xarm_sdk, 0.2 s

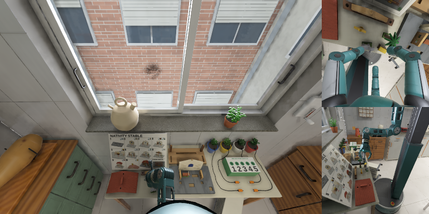R 301 155 131, 9 -5 -99, 21 -97 7, 63, tips 0 -40 153, 35 20 152, -34 20 153. Base. Head 25 43. Camera 105 35 999, 66 31 -68, 42 -91 0
arm.set_servo_cartesian([300.6, 155.4, 131.1, 175.9, -4.3, 12.7])
arm.set_gripper_position(361)
arm.move_thumb(0.0, -39.5, 152.7)
arm.move_index(34.8, 20.1, 152.3)
arm.move_middle(-34.1, 19.7, 152.6)
base.move(0.0, 0.0, 0.0)
head.move(25.1, 43.0)

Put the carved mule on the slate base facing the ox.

arm.set_servo_cartesian([289.5, 170.1, 128.1, 173.2, 0.7, 8.1])
arm.set_gripper_position(363)
arm.move_thumb(0.0, -38.9, 152.6)
arm.move_index(34.7, 20.1, 152.3)
arm.move_middle(-34.0, 19.5, 152.3)
